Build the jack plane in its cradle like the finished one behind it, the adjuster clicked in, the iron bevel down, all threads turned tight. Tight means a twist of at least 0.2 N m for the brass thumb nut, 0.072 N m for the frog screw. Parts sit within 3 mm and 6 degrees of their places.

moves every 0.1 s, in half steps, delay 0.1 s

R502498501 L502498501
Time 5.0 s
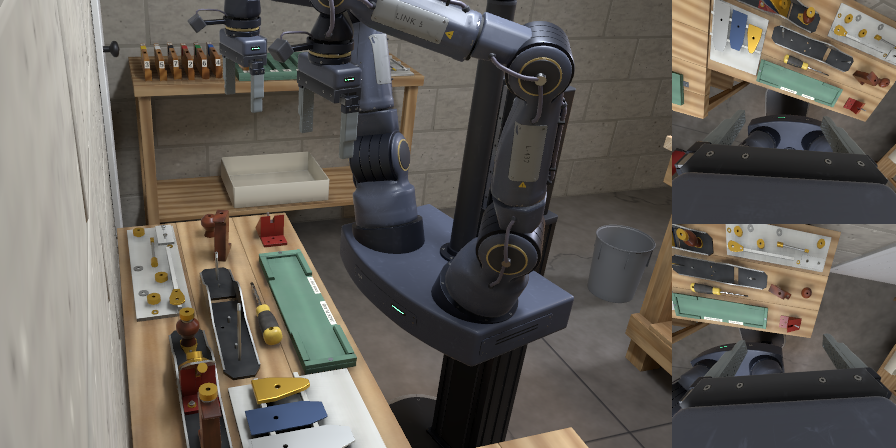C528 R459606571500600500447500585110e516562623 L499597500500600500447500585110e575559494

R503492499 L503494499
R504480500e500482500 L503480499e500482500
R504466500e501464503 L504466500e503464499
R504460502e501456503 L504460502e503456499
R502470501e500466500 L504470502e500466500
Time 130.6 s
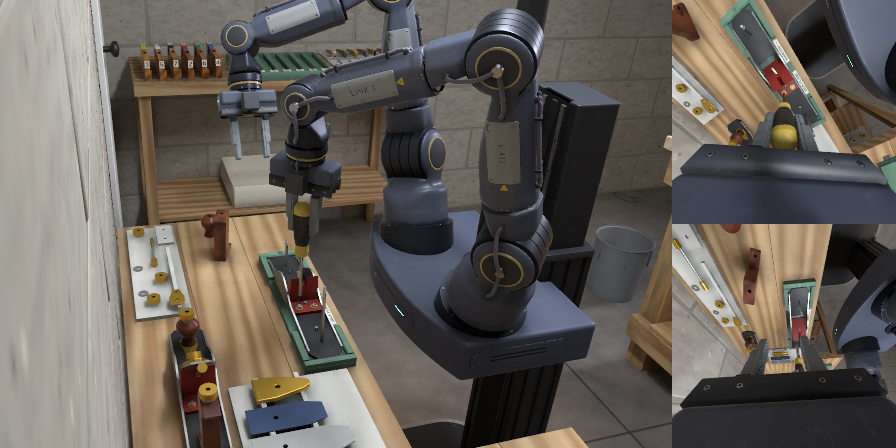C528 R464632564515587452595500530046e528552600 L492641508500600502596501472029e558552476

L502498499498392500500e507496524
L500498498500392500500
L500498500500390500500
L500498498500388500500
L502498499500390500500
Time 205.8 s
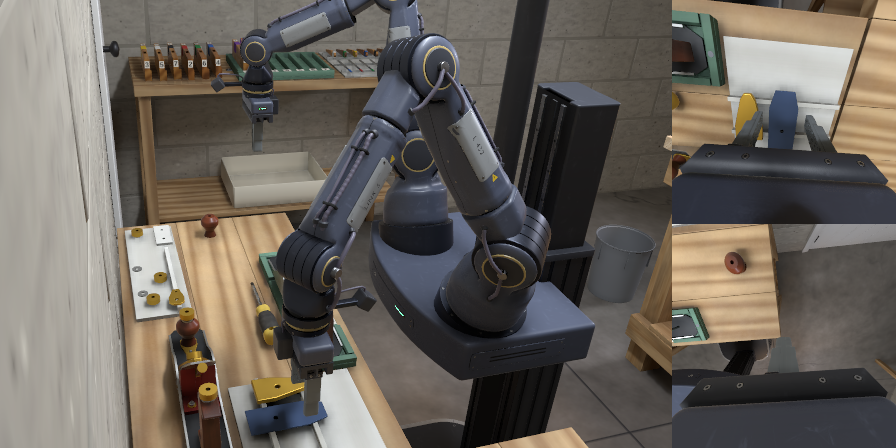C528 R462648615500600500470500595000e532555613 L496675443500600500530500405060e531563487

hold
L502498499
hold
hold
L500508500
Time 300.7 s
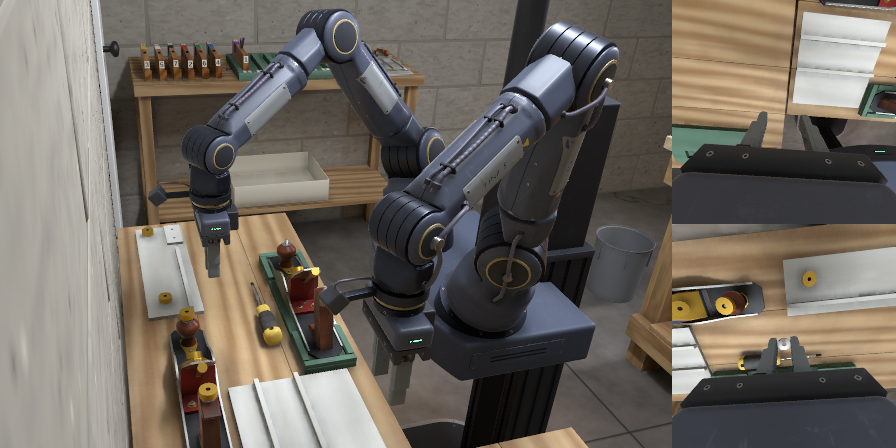C528 R455663507500600500470500595018e499569560 L523649419500600500470500595047e576553464

R591460462
R592460460
R593460460
R593462462
R593462462
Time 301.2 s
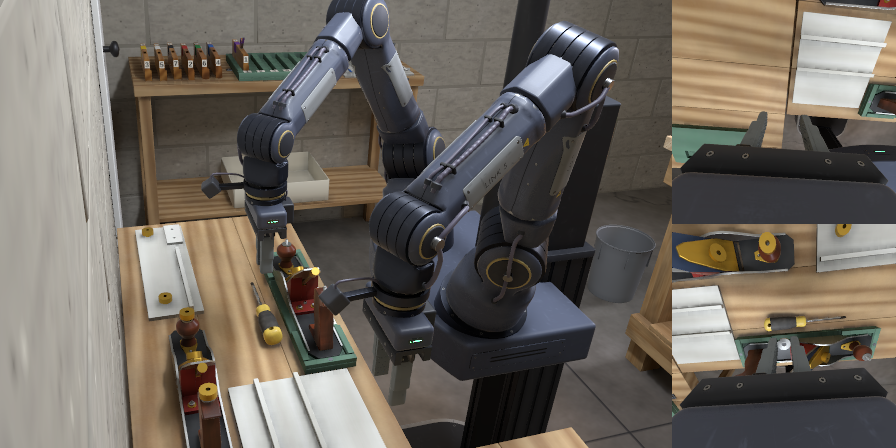C528 R479653497500600500470500595018e512561559 L523649419499600500470500595047e576553464

R591464462
R589464463
R570472471
R552478479
R527490492
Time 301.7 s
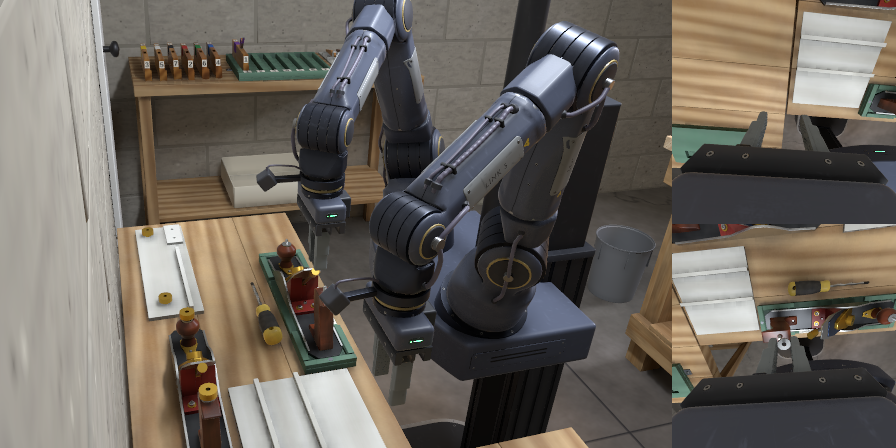C528 R500645488500600500470500595018e522558557 L523649419499600500470500595047e576553464

R511496498
hold
hold
R501518502
R501536502
R501546502
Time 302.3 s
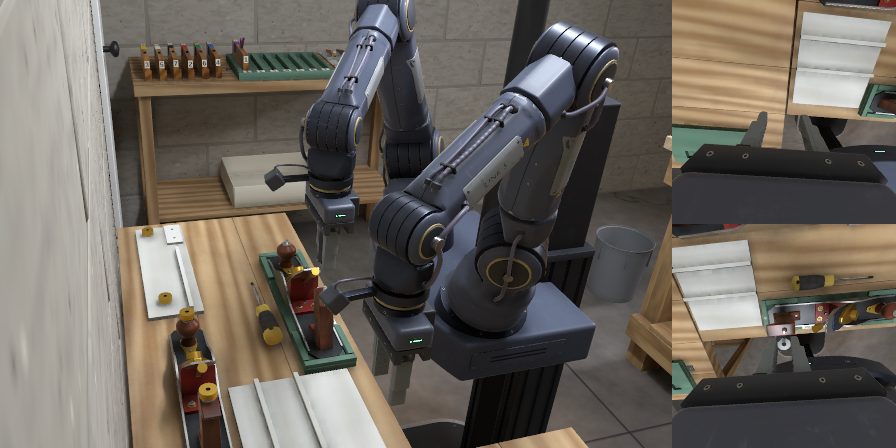C528 R502645487500600500470500595018e524558556 L523649419499600500470500595047e576553464

R501540502
R501532504
R501524504
R501522502
R501520502
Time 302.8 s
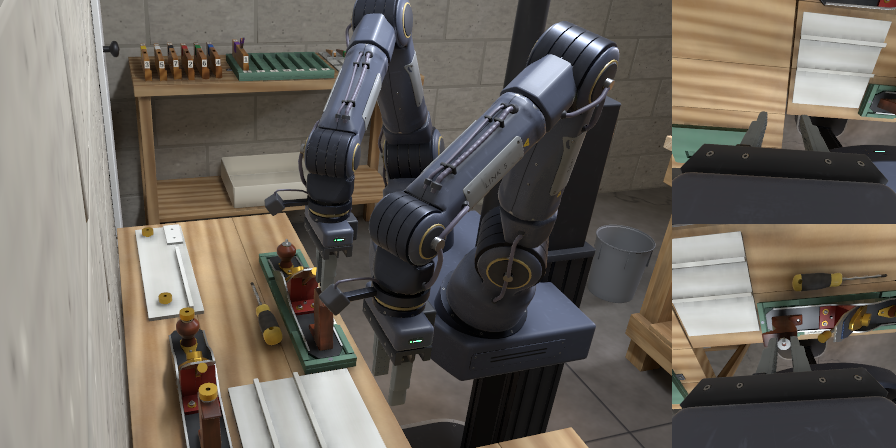C528 R502655487500600500470500595018e522560553 L523649419499600500470500595047e576553464

R501512502
R501504502500500500497
R501498502500500500497
R501498502500500500497
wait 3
R501500502500500500510
R501500502500500500507
hold
hold
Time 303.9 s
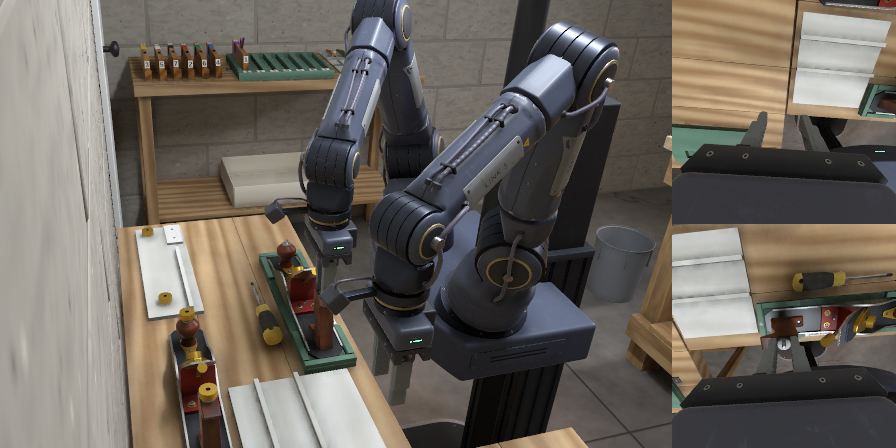C528 R502658487500600500470500595018e522560552 L523649419499600500470500595047e576553464

hold
hold
R499486504
R496462507
R478452524
R449466552498496500500
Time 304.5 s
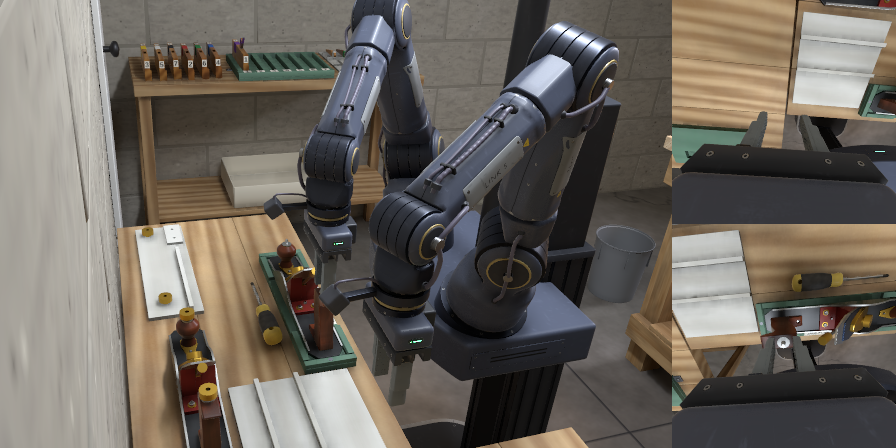C528 R502655487500600500470500595025e522560553 L523649419499600500470500595047e576553464

R425482573500494500503
R417492583500494500500
R417496581500494500500
R415498583
R417498581500496502500
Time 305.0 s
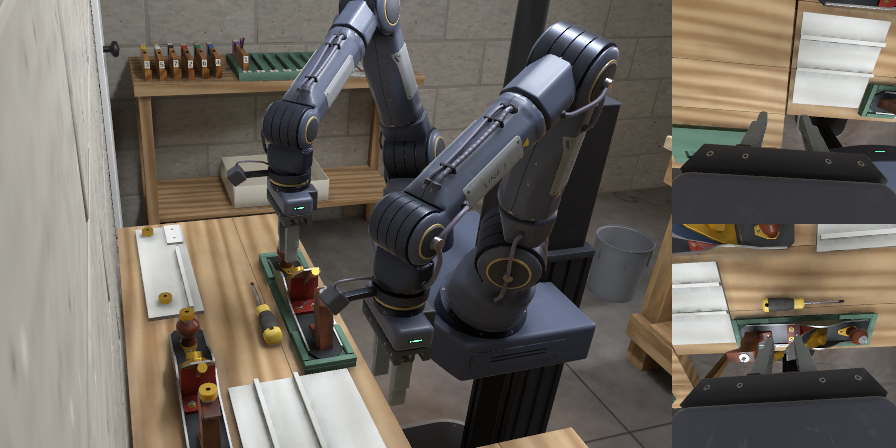C528 R484650504501600500465500594028e516557567 L523649419499600500470500595047e576553464

R417500583
R417504581500496500500
R415506583502496500500
R415506583502496500503
R420508580
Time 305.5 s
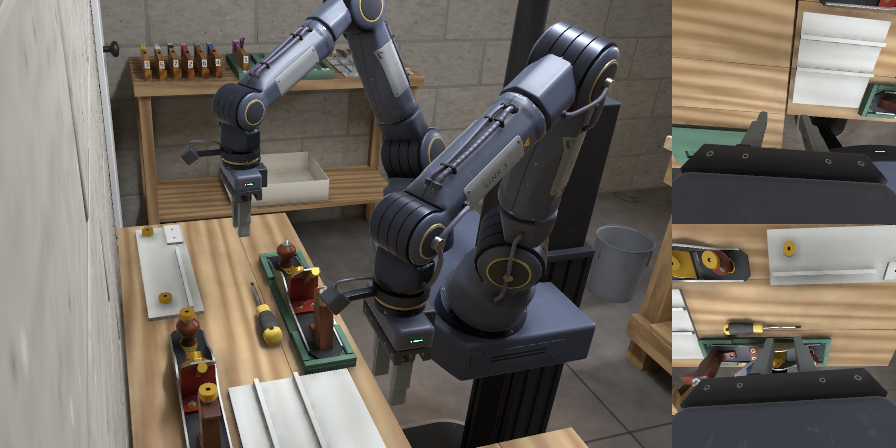C528 R461651525500600500462500593028e510558577 L523649419499600500470500595047e576553464

R415510583500498502504
R418512579500496502500
R417514581500496500500
R417518581500496500500
R418520579
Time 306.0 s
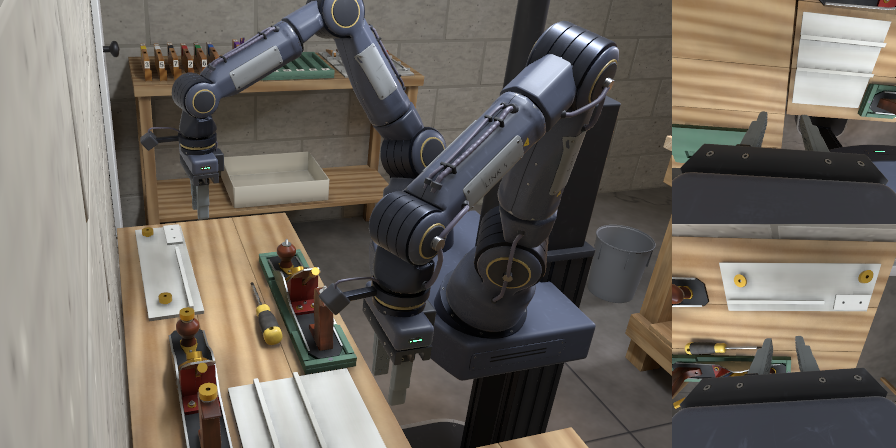C528 R439654545500600500459500591032e501563582 L523648419499600500470500595047e576553464

R420524578500496502500
R420528578500496502503
R420534578500496500500
R423544574500496500500
R428556570500494502500
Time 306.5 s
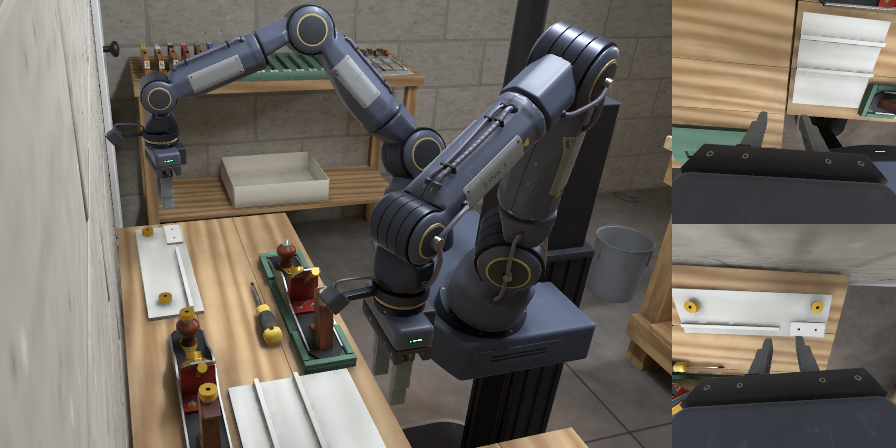C528 R418661565501600500456501590032e488574587 L523648420499600500470500595047e576553464

R447560553501496502503
R468558532
R484546515
hold
hold
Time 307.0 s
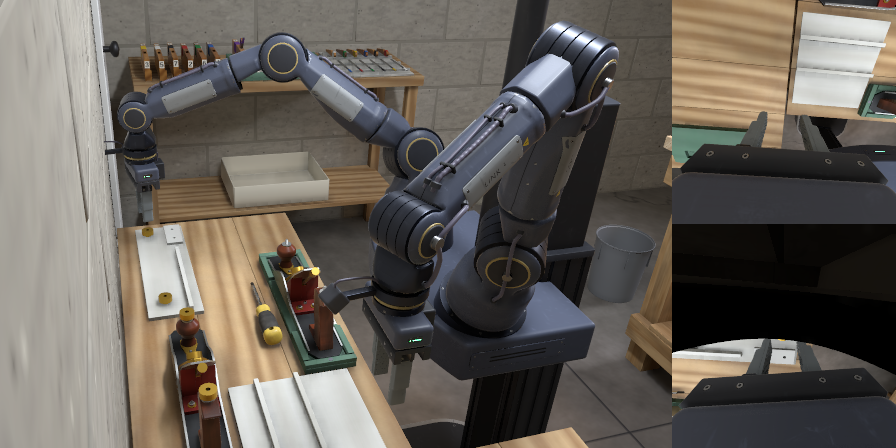C528 R405675577500600500454500589035e477587589 L523648420499600500470500595047e576553464

hold
hold
R502500500
R502500499
hold
hold
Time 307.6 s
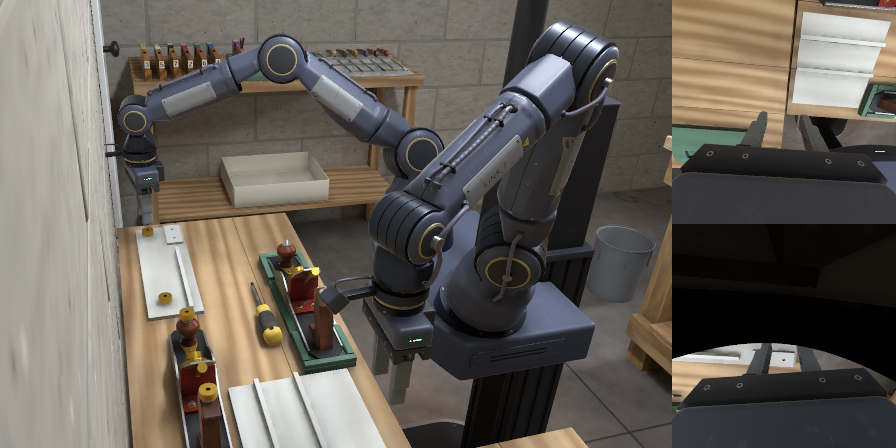C528 R405676577500600500454500589035e477587589 L523648420499600500470500595047e576553464

hold
R504512499500500500497
R505528497
R505532497
R504526499
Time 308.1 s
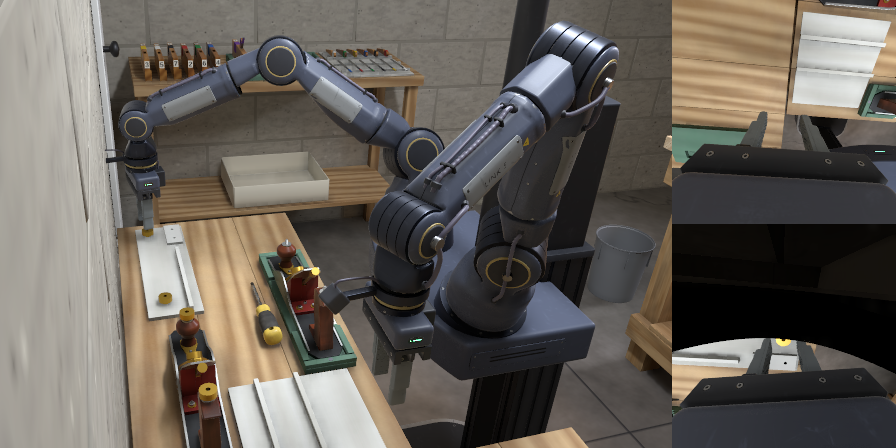C528 R405680576500600500454500589035e476588589 L523648420499600500470500595047e576553464

R504520501
R501518502
R501510502
hold
hold
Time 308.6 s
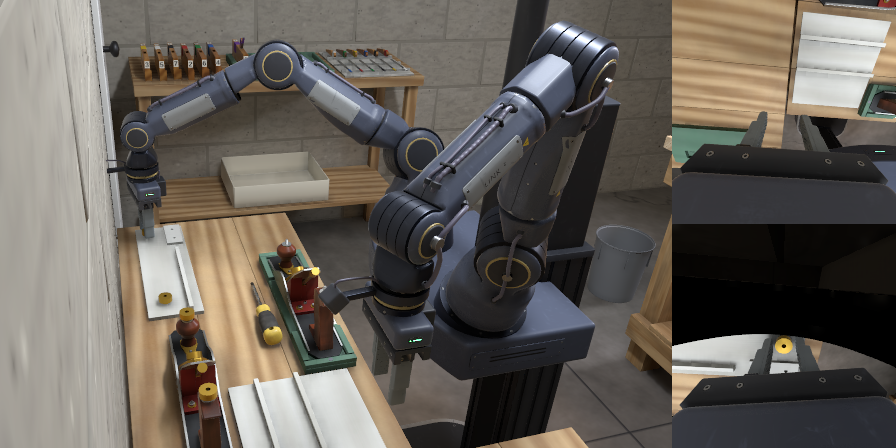C528 R406684576500600500454500589032e475590588 L523648420499600500470500595047e576553464

R502498500498500500468
hold
hold
hold
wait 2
R504476499500496500500 L483500519500484500500
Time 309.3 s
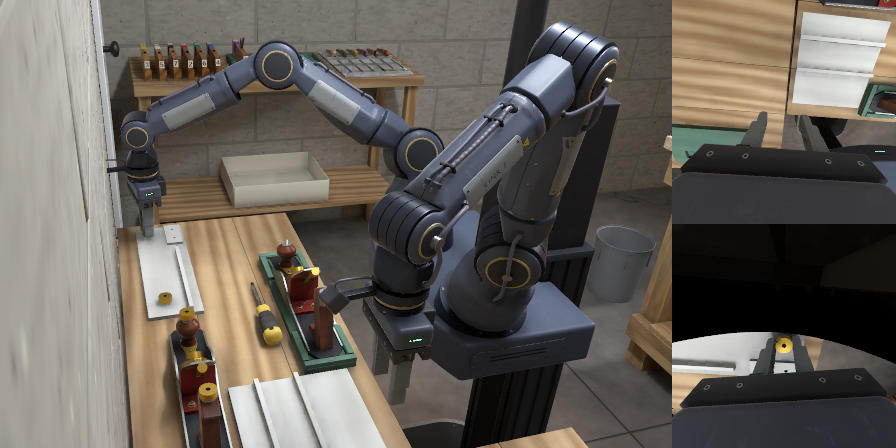C528 R406684576500600500454501589024e475591589 L523648420499600500470500595047e576553464

R509454496500488500500 L464502539500466500497e467496519
R520452492500462500500 L445506561500458500500e452496530
R531470491500436500500 L434510571500458500500e445496534
R544476486500422500500 L428512578500460500500e436500538
R556476480500418500500 L426514579500464500500
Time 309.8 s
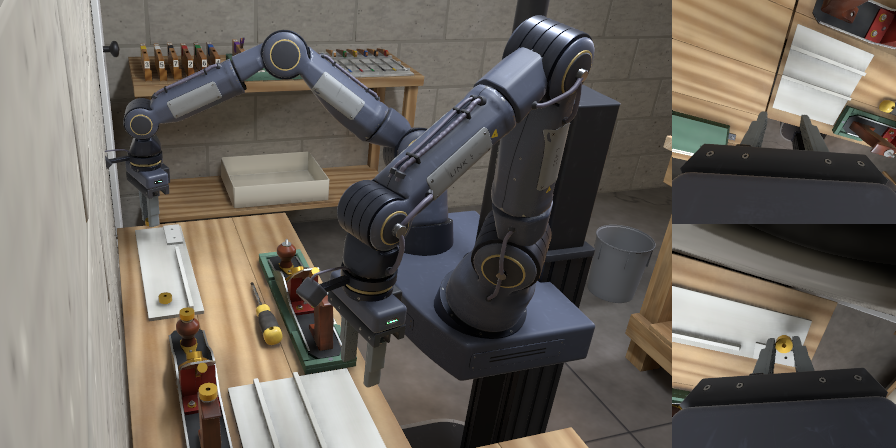C528 R409677575500600500433500575024e479585590 L512650430500600500446500584044e568552469

R568474475500418500500 L426514579500466500500
R574472472500418500500 L426516579500468500497
R583472468500418500500 L424516579501470502500
R588472467500418500500 L427516577501470502500
R592474466500420500500 L427516575501472502500
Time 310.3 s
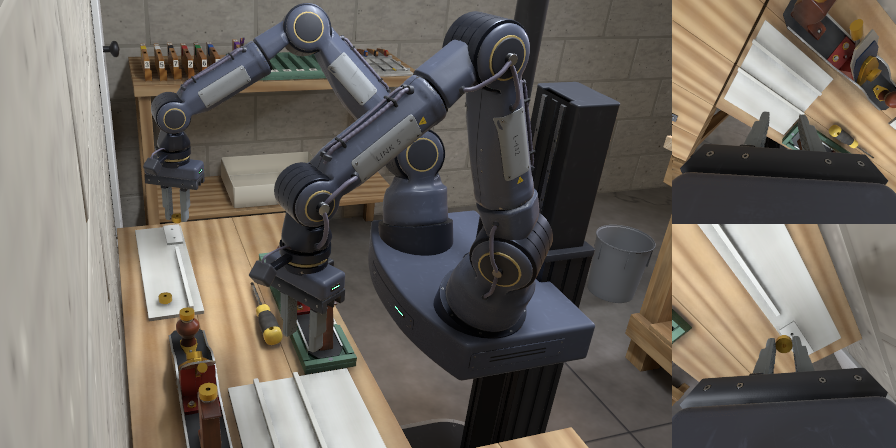C528 R426670569500600500401500510024e489573596 L492654451501600500423501564041e551554482

R595474465500420500500 L427518575500474500500
R597474463500418498500 L427518577500472500500
R595474465500420498500 L429518576500472502496e443534559
R593476464500420498500 L429518574501474502500e446540557
R593476464500418500500 L427520577501474502495e444544555
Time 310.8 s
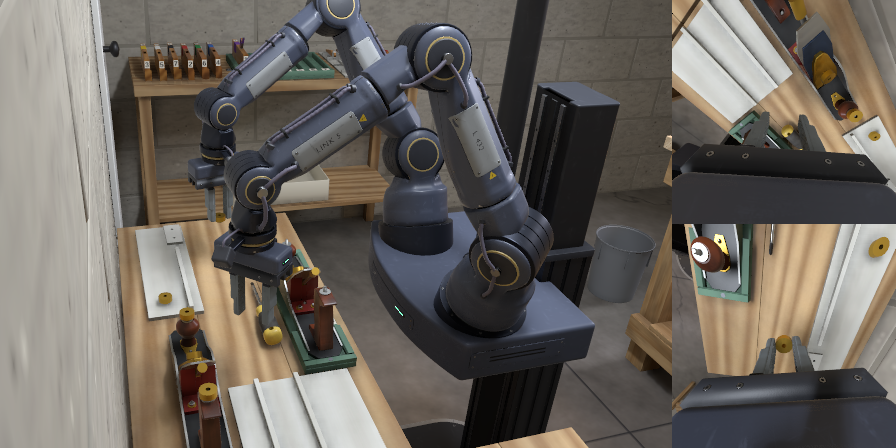C528 R450664560500600500419500441024e502564601 L473659470501600500409501542041e535561496

R588478467500418500500 L427520575500472500500
R583478468498420500500 L427522575500472500500
R577482471500418498500 L427524575500470502500
R568484475500420498500 L427524573500470502500
R556486478500420498500 L429524574501468502500
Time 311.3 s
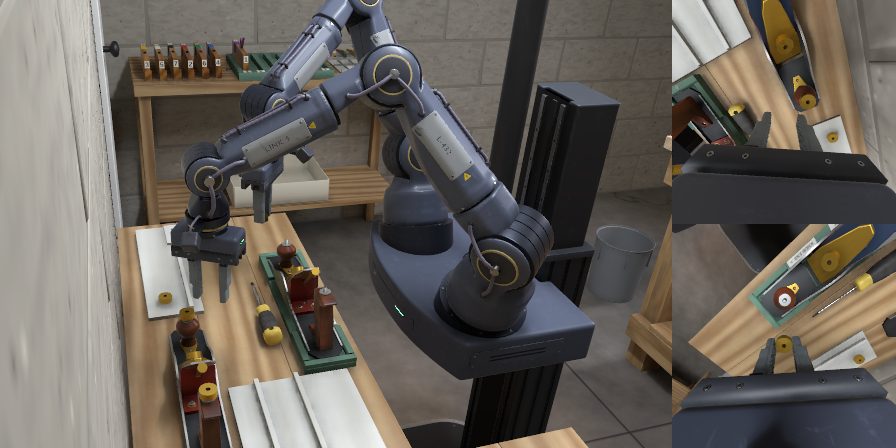C528 R472659551499600500480500402024e513559605 L453665490501600500402501518036e522573510

R547488482500418500500 L427526573502464500497
R534492485500418500500 L430526572500462500500
R523494491500424500500 L433530569500460502500
R511496496500454498500 L446526555501462502500
R507498497500480500500 L459524542501464502500
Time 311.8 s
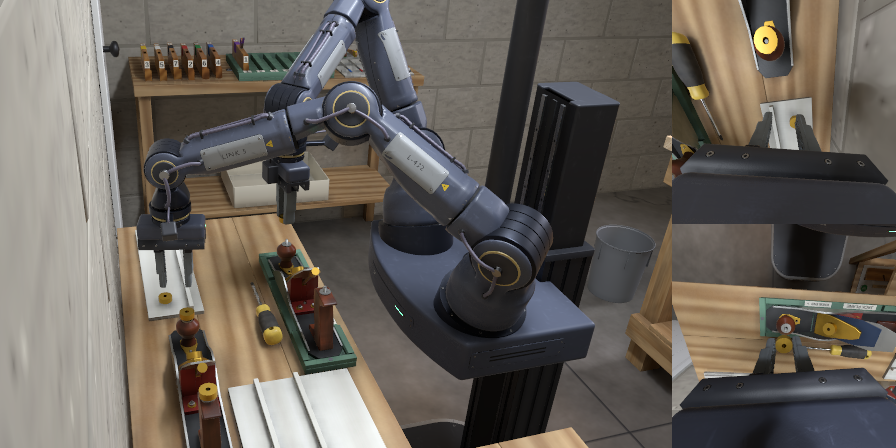C528 R483656547500600500549500413024e515558606 L434672509501600499401501487033e509592517

L479512522500478502500
hold
L500496498502498500500
hold
hold
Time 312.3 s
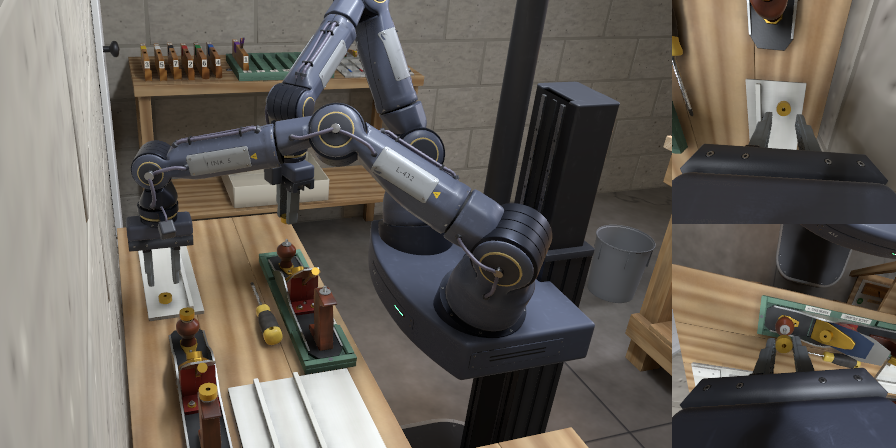C528 R483656547500600500557500418024e515558607 L428675515500600500405500470033e505600518

hold
hold
L503498497
hold
hold
hold
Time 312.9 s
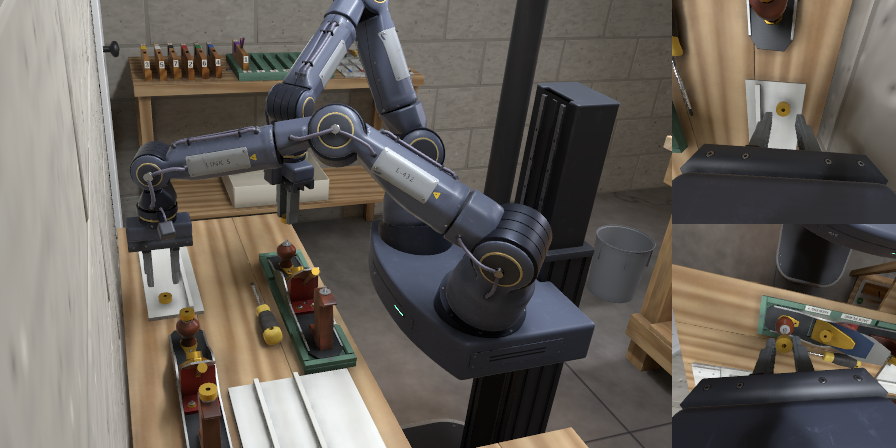C528 R483656547500600500557500418024e515558607 L428675515500600500405500470033e505600517

L505514497
L507530496
L507534497
L502526499
L502522499
L502518499
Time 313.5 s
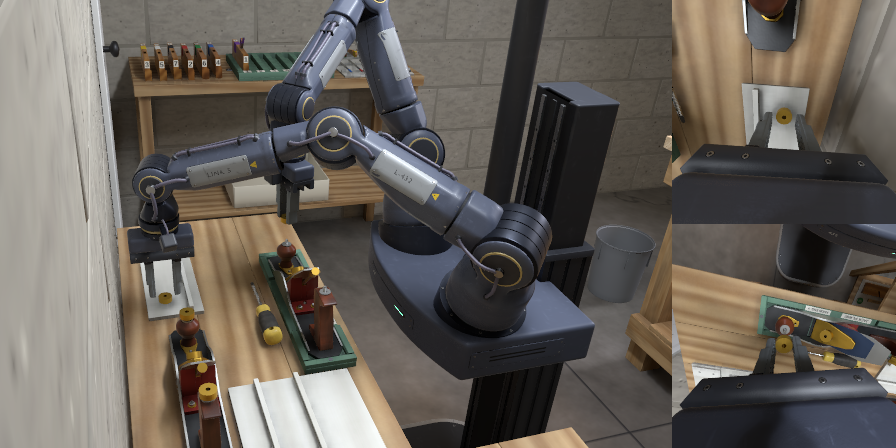C528 R483656547500600500557500418024e515558607 L429682514500600500405500470033e504602518

L502510499
hold
hold
L504498499500500500467
hold
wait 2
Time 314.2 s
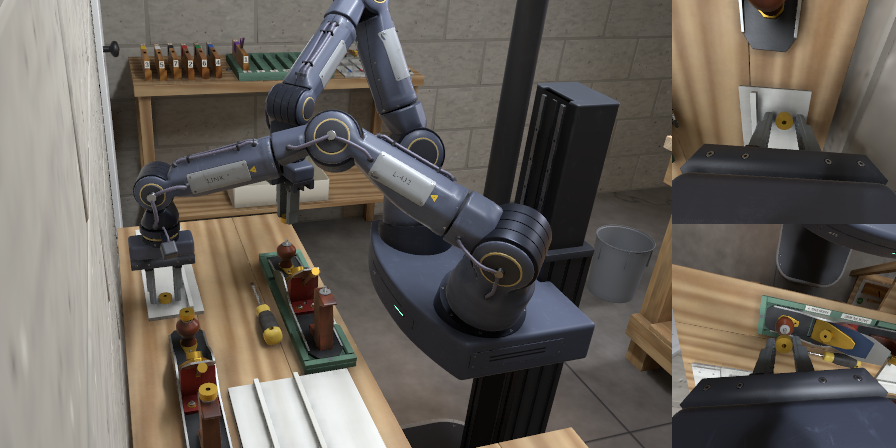C528 R483656547500600500557500418024e515558607 L429684514500600500405501470033e504603518

hold
hold
hold
hold
L505474497
L512450494500494502500e515474508
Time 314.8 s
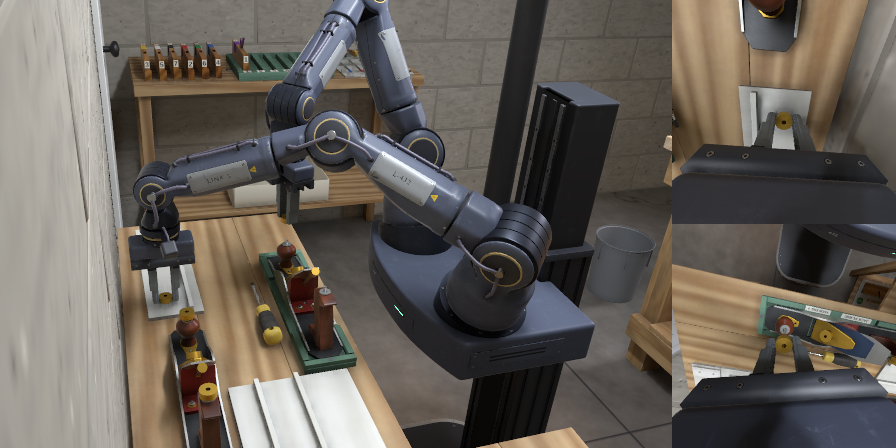C528 R483656547500600500557500418024e515558607 L429684514501600500405501470024e504603518

L539438484500472502500
L569442475500450500500
L588444467500444500500
L595448463499450498500
L599452462499458498500
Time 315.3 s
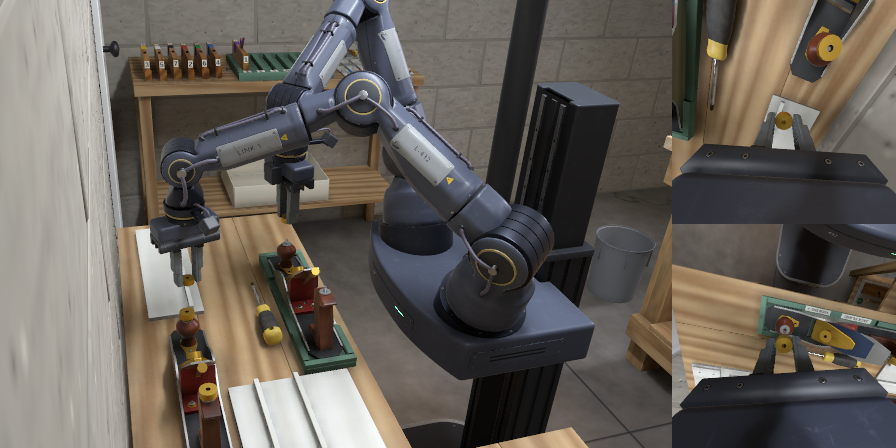C528 R483656547500600500557500418024e516558607 L443670509499600500420500440024e515588522

L597454461500462500500
L599454462500462500500e573442513
L599454462499462498500
L597456463499464498500
L597458461500462500500
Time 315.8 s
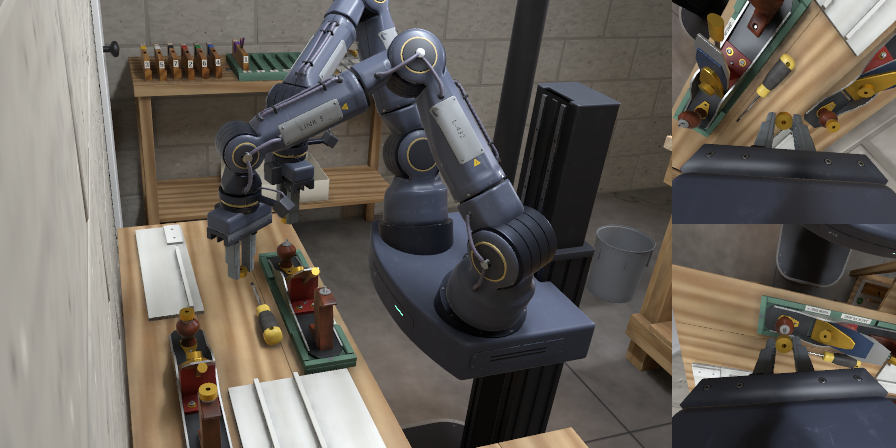C528 R483656547500600500557500418024e515558607 L468658500500600500445500417024e534571526

L602458460500460500500
L599458462499458498500
L597458463499456498500
L591460464499452498500
L575468470498446500500e552498522
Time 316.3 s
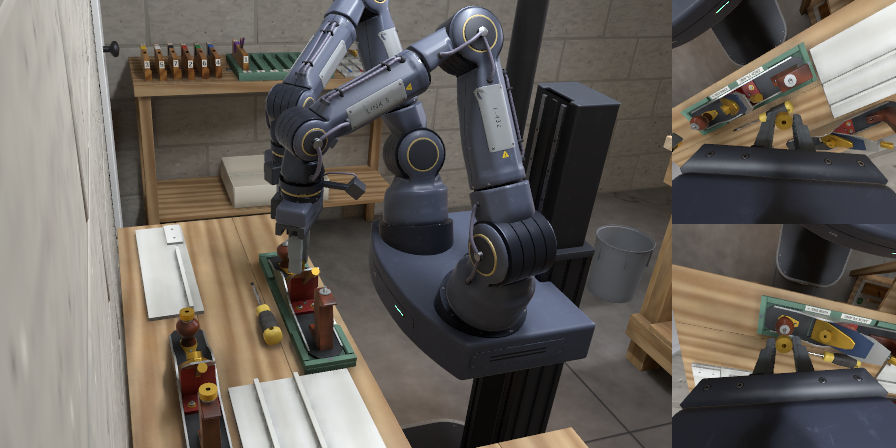C528 R483656547500600500557500418024e515558607 L493648490500600501479500402024e555560526

L552478479498446500500e530510532
L527488488500464500500
L509494496
L502498499500498500500
hold
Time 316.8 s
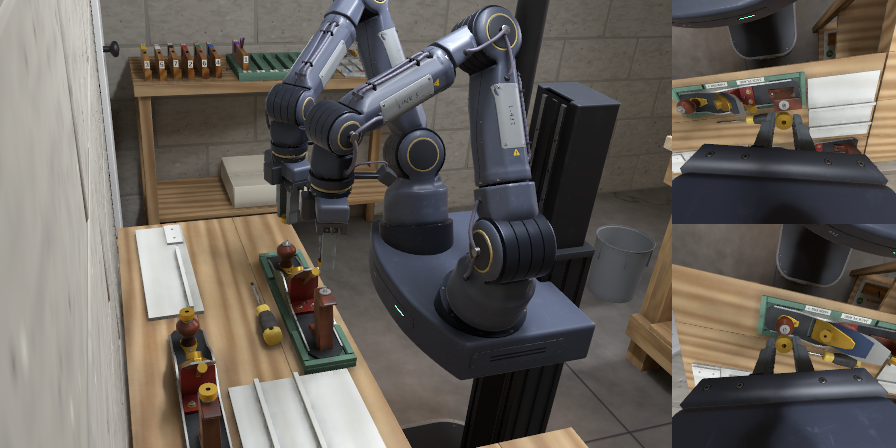C528 R483656547500600500557500418024e515558607 L502644487500600500510500400024e563560530

L502502500
L504518499
L504536499
L504540499
L502536499
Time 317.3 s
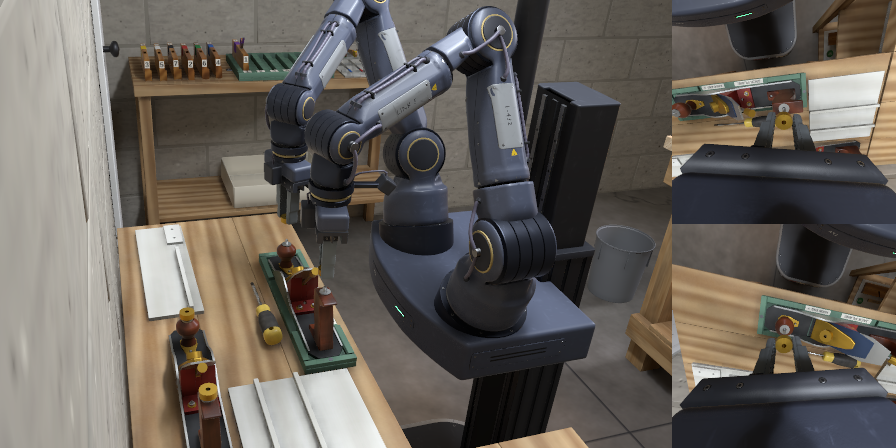C528 R483656547500600500557500418024e515558607 L503649487500600500510500400024e561561530

L502530500500500500500
L502522500
L502512499
hold
hold
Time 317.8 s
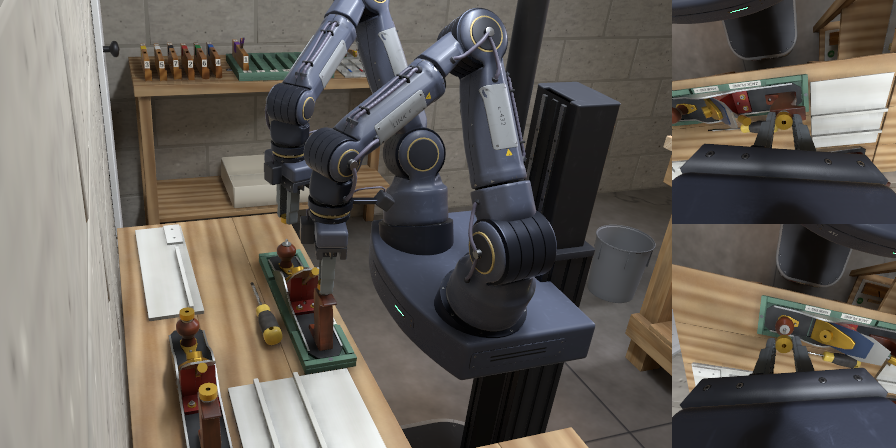C528 R483656547500600500557500418024e515558607 L503655487500600500510500400024e558562530

R502520499
R504538499
R504542501
R502534500
R502526499
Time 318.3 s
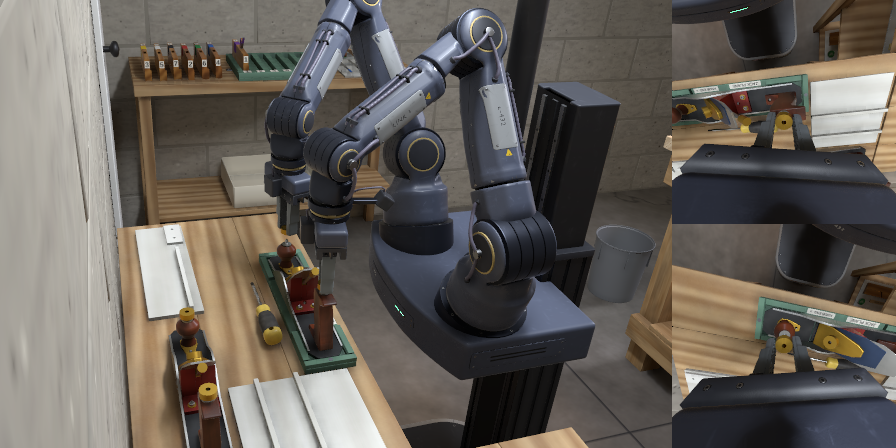C528 R483664547500600500557500418024e511560605 L503655487500600500510500400024e558562530

R502522499
R502512499
R502504499
hold
hold
R502500500500544500500 L502500500500544500500
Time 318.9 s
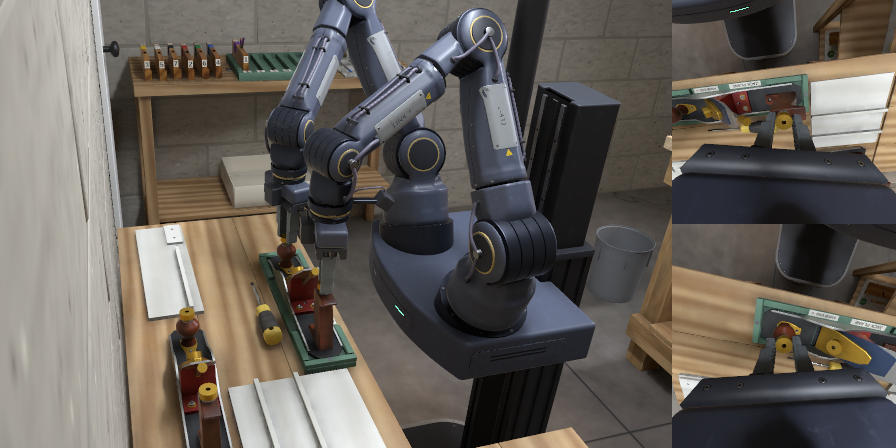C528 R483667547500600500557500418024e508561604 L503655487500600500510500400024e558562530

R502498500500590500500 L502498500500588500500
R502498500500612500500 L502498500500610500500
R502498500500612500500 L502498500500614500500
R502498500500610500500 L502498500500612500500
R502498500500612500500 L504498501502614500500
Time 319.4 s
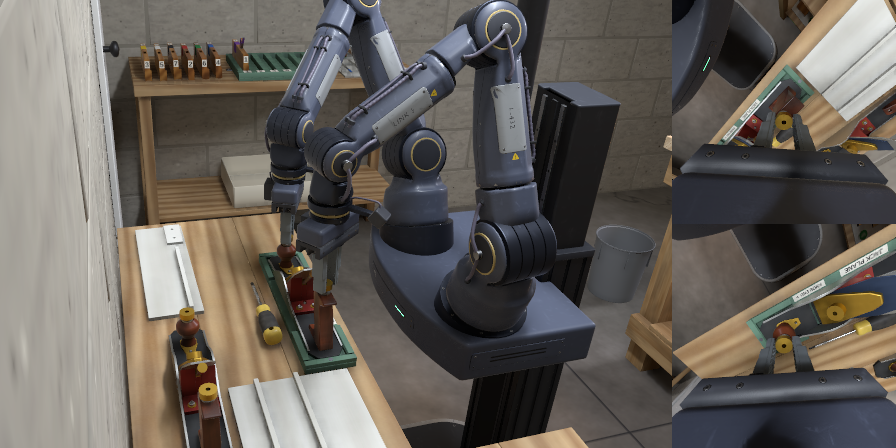C528 R483667547500600500480500402024e510559601 L503655487500600500435500424024e562556518

R502498500500612500500 L504498501502612500500
R501498502500612500500 L504498501502610500500
R501498502500612500500 L504498501500612500500
R501498502500610500500 L503498503500612500500
R504498501500612500500 L503498503500612500500
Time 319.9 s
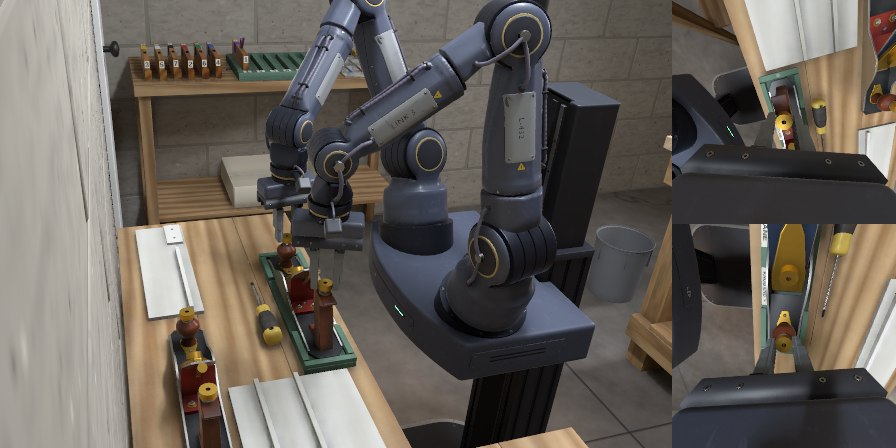C528 R483667547500600500407500464023e513557598 L502655486500600499401500513024e565550500

R502498500500614500500 L506498501502612499500
R502498500500614500500 L506498501502614499500
R502498500500612500500 L506498501500612498500
R502498500500610500500 L506498501500610500500e499502469
R502498500500610500500 L506498501500610500500
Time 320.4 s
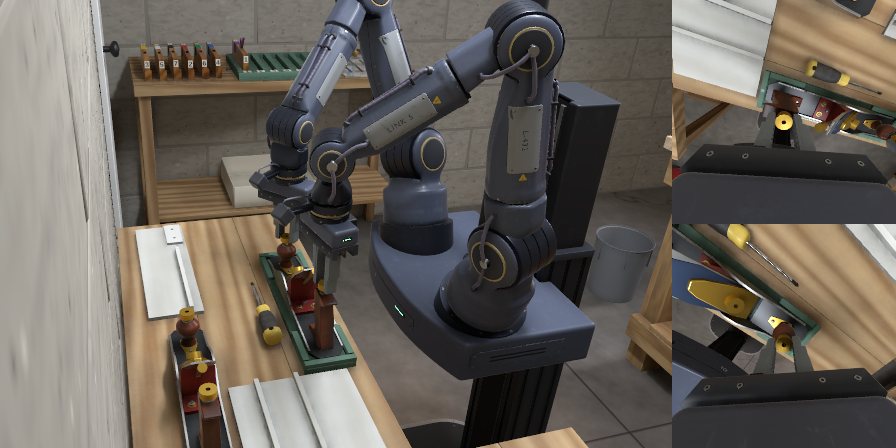C528 R483667547500600500420500559023e516556595 L502655487500600500458500591024e566550486

R502498500500612500500 L506498501500612498500
R502498500500612500500 L506498499500612498500
R502498500500614500500 L506498499500614498500
R502498500500610500500 L506498499500612500500
R502498500500610500500 L504498499498610500500
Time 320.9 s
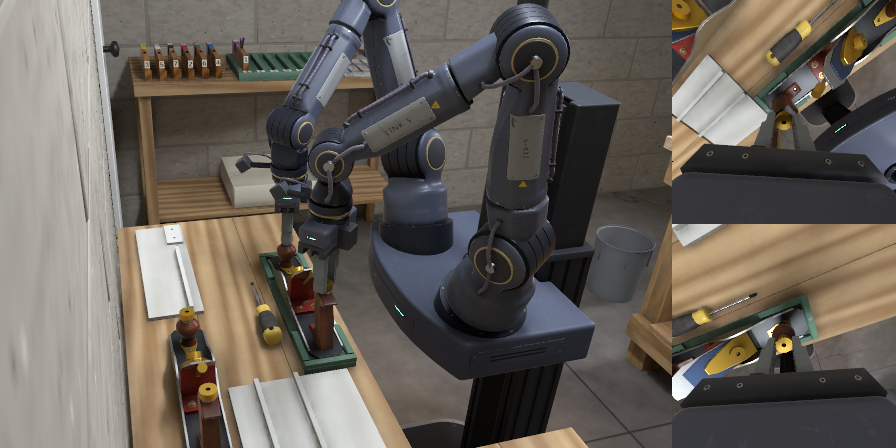C528 R483667547500600500507500600023e519554591 L502655487499600500555500584024e566550478

R502498500500612500500 L505498497499610498500
R502498500500614500500 L505498497498612500500e498502489
R502498500500612500500 L505498497500612500500
R504498501500610500500 L505498497498612500500
R504498501500614500500 L503498497498614500500
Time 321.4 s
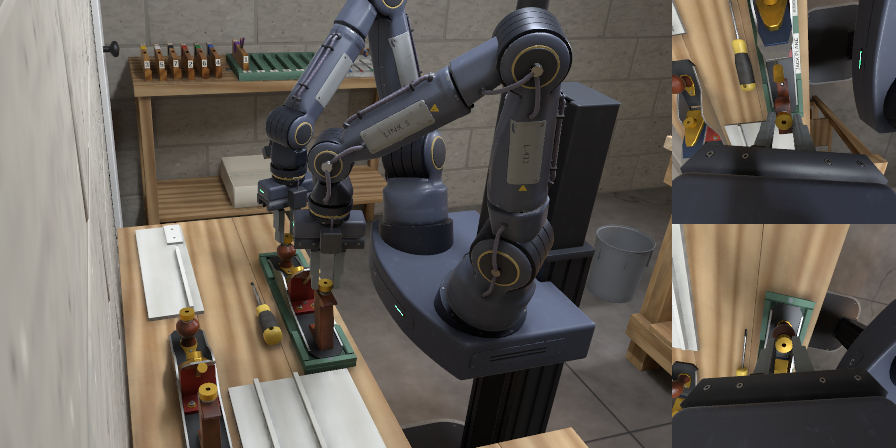C528 R483668547500600500588500548023e522553586 L503655487500600501600500500024e566551474

R504498501500614500500 L503498497498612500500
R504498501500612500500 L503498497500612500500
R502498500500610500500 L503498497500610500500
R504500501500612500500e531498448 L502498499500612500500
R504500501500614500500e548502417 L502498499500614500500
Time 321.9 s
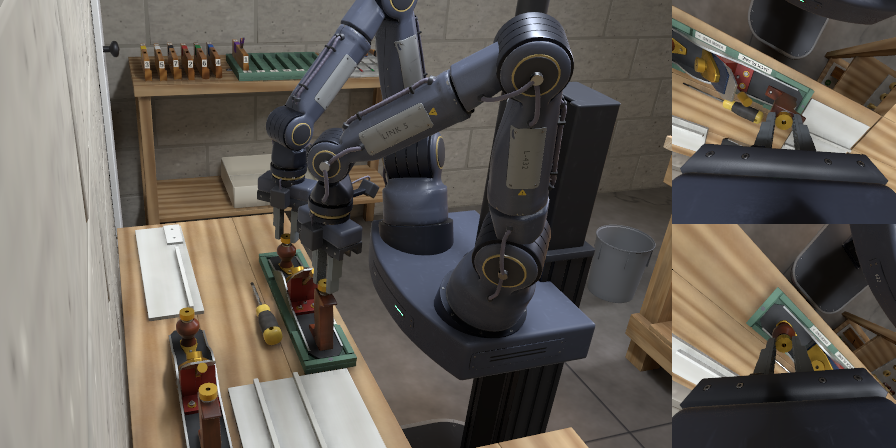C528 R483668547500600500587500451023e526552580 L503655487500600500553500415024e565552470

R504500501502602500500e554508400 L502498499500604500500
R502500500502566500500e538510427 L502498499500568500500
R502498500500526500500
hold
hold
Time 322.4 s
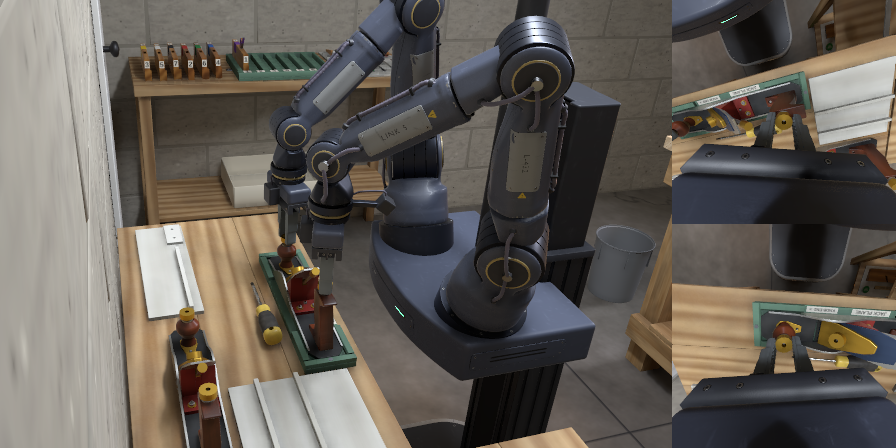C528 R483668547500600500544500410023e536553564 L503655487500600500496500400024e565553468

R502500500500498500510 L502498500500500500510
R502500500500498500508 L502498500500500500506
hold
hold
hold
hold
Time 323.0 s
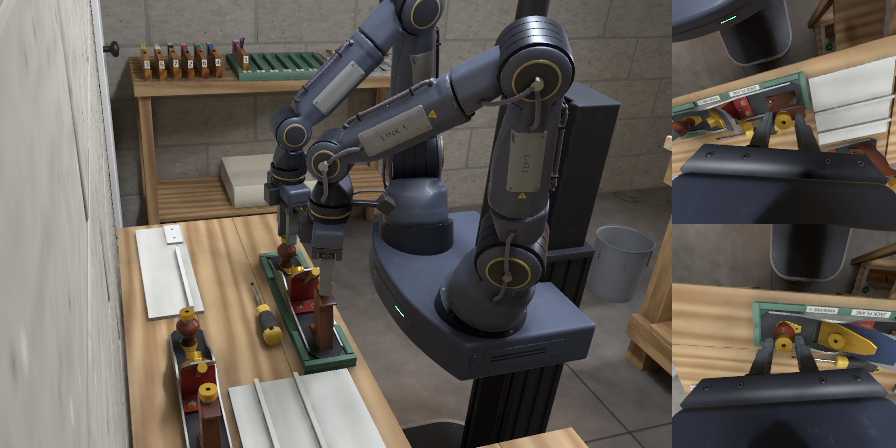C528 R483668547500600500545500411031e536553564 L503655487500600500496500400030e565553468

R501498502500494500500e503500495 L502498500500492502500
R501498502500456500500e505502489 L502500500500456502500
R502498500500414500500e498500501 L502500500500414500500
R502500500500394500500 L501500502500394498500
R501500502500388500500 L501498502500388500500e500496518
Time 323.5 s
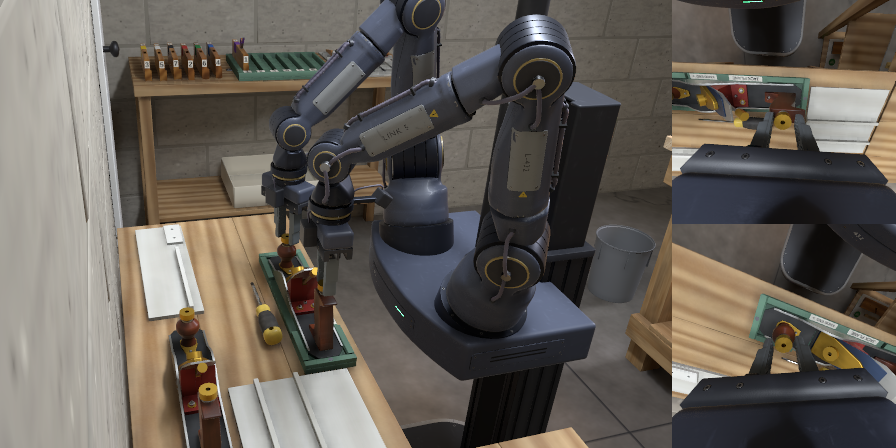C528 R483668547500600500576500435031e536553563 L503655486500600500535500406030e565553468

R501498502500386500500e470494557 L501498502498386500500
R502498500500386500500 L502498500498386500500
R500498500498388500500 L502498500500388500500
R502498500498388500500 L502498500500388500500
R502498500500390500500 L502500500500390500500
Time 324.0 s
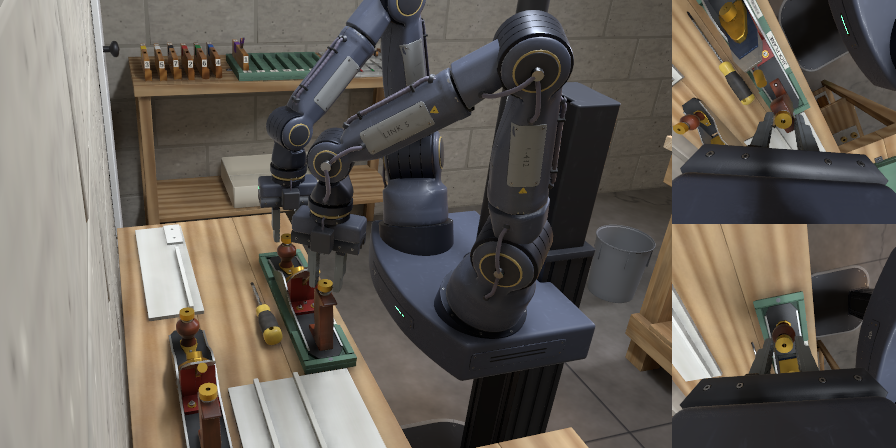C528 R483668547500600500595500530031e529552575 L503655487500600500598500480030e566552472

R501498502500390500500 L501500502500390500500e499496520
R502498500500390500500 L502498500500388500500
R502500500500388500500 L502498500500386500500
R502500500500390500500 L502500500500388500500
R502498500498388500500 L502500500500388500500
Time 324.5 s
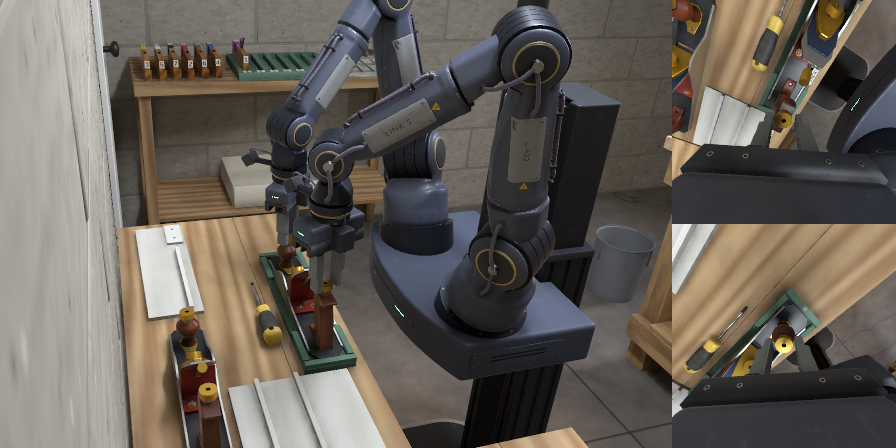C528 R483668547500600500527500596031e524552583 L503655487500600500570500571030e566551476

R502498500498388500500 L501498502500388500500e499496529
R502500500500388500500 L502498500500388500500
R501500502500388500500 L502498500500388500500
R502498500500388500500 L502500500500388500500
R502498500500388502500 L502500500500388500500
